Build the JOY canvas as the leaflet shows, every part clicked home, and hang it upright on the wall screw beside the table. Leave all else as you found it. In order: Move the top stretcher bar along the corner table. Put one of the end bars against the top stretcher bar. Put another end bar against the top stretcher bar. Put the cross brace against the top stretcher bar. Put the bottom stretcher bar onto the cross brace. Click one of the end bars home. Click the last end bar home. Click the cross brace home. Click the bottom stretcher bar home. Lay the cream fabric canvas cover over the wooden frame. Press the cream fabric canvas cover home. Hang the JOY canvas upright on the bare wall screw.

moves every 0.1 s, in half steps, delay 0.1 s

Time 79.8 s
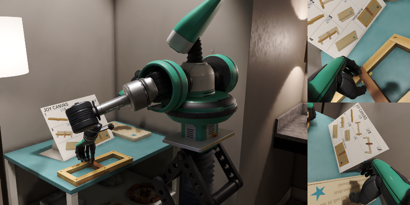C514 R453619722499600500403500477060t515509624i521584625m504584625r487585622l473587609e538563675 L421657606506600493561491421033t515479625i521432624m504430624r487427622l472425609e436575511

L529486468494518496500i502491502m500496502
L551486449496536498500m500500501
L565488435498546500500i499503499m500502499
L573490429500548500500i499505499m500503499
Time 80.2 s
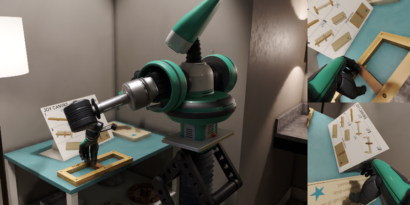C514 R453619722500600500403500477060t515509624i521584625m504584625r487585622l473587609e538563675 L428655599505599490546489412041t515479625i522422627m504425627r487427622l472425609e437571505

L567492435500546498500i499505499
L555494445500540498500
L537504463500528498500
L520520482
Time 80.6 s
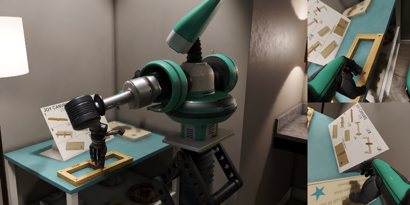C514 R453619722500600500403500477060t515509624i521584625m504584625r487585622l473587609e538563675 L441653586501599489518489402037t515479625i521427625m504428626r487427622l472425609e442565493

L506528496
L500526500
L500526498498500500500e494506512
L500530494m500497501
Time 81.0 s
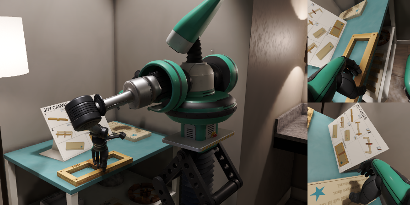C514 R453619722499600500403500477060t515509624i521584625m504584625r487585622l473587609e538563675 L442657586502599490515490402034t515479625i521430624m504430625r487427622l472425609e442566493

L500532492i500496502
Li500494503m500494502
Li500492503m500493502
Li500490503m499492502
Li501488503m499492503
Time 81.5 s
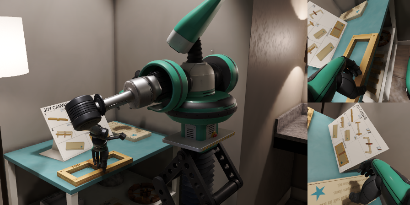C514 R453619722499600500403499477060t515509624i521584625m504584625r487585622l473587609e538563675 L442657587501600492515491402031t515479625i521434624m504432624r487427622l472425609e442566493

R496500500 L500530488i501487503m499491503
Re498508498 Li501486503m500491503
Li501485503m500490503
Re494514494 Li501484503
R496502502500500498500 Li501483503m499490503
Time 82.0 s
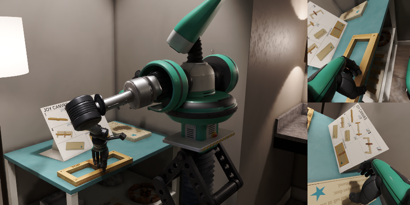C514 R453619722499600500403499477060t515509624i521584625m504584625r487585622l473587609e537564675 L442657586501600492515492401033t515479625i521433624m504430624r487427622l472425609e442566493

R496504500e494514492 Li501482503m499489503
Re494514494 Li501481503
Li502480503m499489504
Re492510492 Li502479503
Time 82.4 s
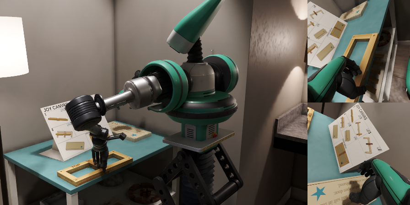C514 R453619721500600500403500477060t515509624i521584625m504584625r487585622l473587609e536567673 L442657586501600492515492401034t515479625i521432624m504429624r487427622l472425609e442565493

Li502479502
Re488510488 Li502478502
Li502477501m499490503
Re490506490
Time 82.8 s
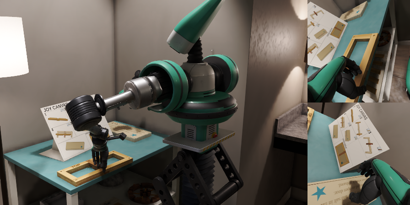C514 R454619721500600500403500477060t515509624i521584625m504584625r487585622l473587609e535568672 L442657586501600492515492401034t515479625i521432625m504428625r487427622l472425609e442565493

Li502476501
Li502475501m499490503
hold
Li502474501
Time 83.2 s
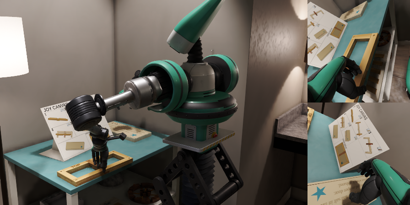C514 R454619721500600500403500477060t515509624i521584625m504584625r487585622l473587609e533569671 L442657586501600492515492401035t515479625i521431625m504427625r487427622l472425609e442565493

Rt500501500i500499500 Lm499490504
R498496506500506500500t500505500i500494500m500495500r500495500l500496500 L500518494i502474501
R504486510498514502500t500505500 L500496494i502473501
R514474516498522504500t500505500i500495500m500495500r500495500l500496500 L498464498m499492503
R522462518498528504500t500504500i500495500m500495500r500495500l500496500 L496430502i501490499m499495501
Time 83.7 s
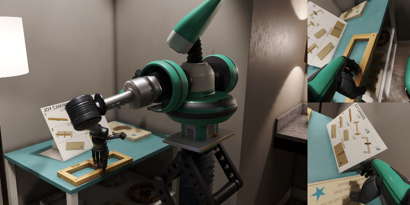C514 R454617722499600500402499482052t515513624i521579625m504580625r487581622l473584610e536573671 L442656585501600490515490402045t515479625i522415627m504423627r487427622l472425609e442565492

R530454518500532506500t500504500i500495500m500495500r500495500l500496500 L492402500500498500500i499516500m500505498
R532448515500536506500t500504500i500496500m500495500r500494500l500497500 L484396496504496500500i498522500m501508497
R530448518500536506500t500504500i500496500m500495500r500494500l500497500 L468398495508494502500i498518499m501507497
R528448520500536506500t500504500i500496500m500495500r500494500l500496500 L452404495512492502500m501504499
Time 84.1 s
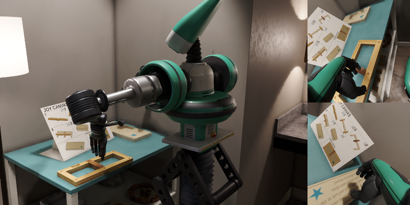C514 R459608726496600500400496504041t515518624i521573625m504574625r487575622l473579609e544581673 L440639585501600490517490402043t515479625i522420626m503424627r487427622l472425609e445558487

R528452520502536506500t500504500i500496500m500495500r500494500 L444410497516490502500
R528452520502538506500t500505500i500496500m500495500r500494500l500496500 L442412497516488502500m500501500
R528450520502538506500t500505500i500496500m500495500r500494500l500496500 L446418495514488504500
R530450520502536506500t500505500i500496500m500495500r500494500l500496500 L452426495514490504500
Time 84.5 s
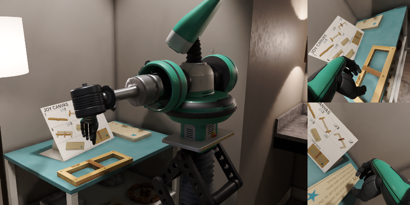C514 R465598730491600503405491530031t515523625i521568625m504568625r487567622l473575609e551585674 L430620584500600501523501403037t515479625i521427625m504427626r487427622l472425609e450552480

R526452518502532504500t500505500i500496500m500495500r500494500l500496500 L460440497512494504500
R522458514502530504500t500505500i500496500m500495500r500494500l500495500 L470456498508494502500
R518466512502524504500t500505500i500496500m500495500r500494500l500495500 L480472500
R516476510502518502500t499505500i500496500m500495500r500494499l500495500 L490488500502498500500
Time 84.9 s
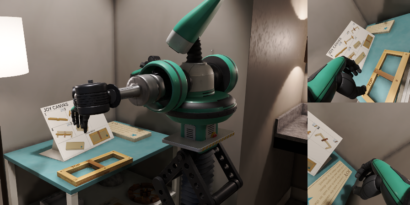C514 R470588734489599507415487552019t516529625i521563625m504561625r487559622l473569609e554585675 L421607584497600509529509405037t515479625i521427625m504428625r487427622l472425609e453549477

R510484508502512500500t499505500i500496500m500495500r500494499l500494500
Rt500505500i500496500m500495500l500494500
Rt500505500i500496500m500495500l500494500
Rt500506500i500496500m500496500r500499500l500494500
